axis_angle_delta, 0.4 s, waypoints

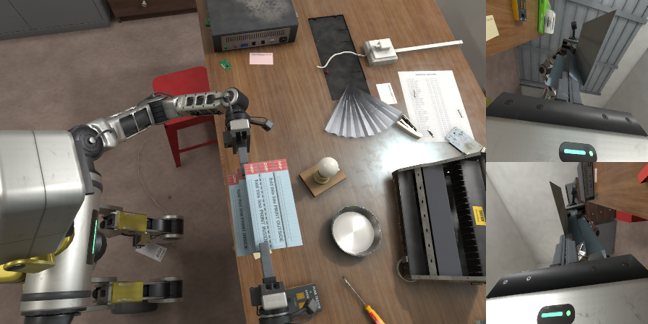R 490 -44 271, -9 100 0, 0 0 -100, 0. L 459 150 241, 8 -100 0, 0 0 100, 0. Camera 433 -118 1001, 3 36 -93, 100 -5 1

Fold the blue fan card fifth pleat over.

right position: -0.1 0.0 0.0; rotation: -0.22 0.03 0.97 0.4
left position: 0.2 3.1 0.2; rotation: 0.00 0.02 1.00 0.5; gripper: 1.5
